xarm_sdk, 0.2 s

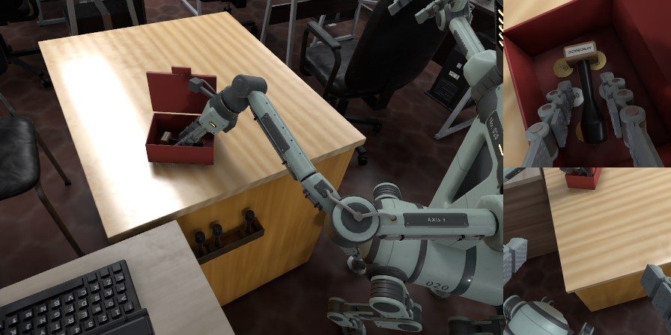R 375 -210 1030, 64 46 -62, 37 -89 -28, 116. L 821 109 756, 62 4 -78, 7 -100 0, 33. Camera 539 719 1378, 11 -67 -73, -96 -26 9
right.set_servo_cartesian([374.7, -210.3, 1030.4, -155.3, -47.4, 4.0])
right.set_gripper_position(850)
left.set_servo_cartesian([821.3, 109.2, 755.6, 179.7, -38.5, 4.3])
left.set_gripper_position(239)

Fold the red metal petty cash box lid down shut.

right.set_servo_cartesian([374.5, -210.4, 1030.5, -155.3, -47.4, 4.0])
left.set_servo_cartesian([821.2, 108.9, 795.8, 179.6, -38.7, 4.3])
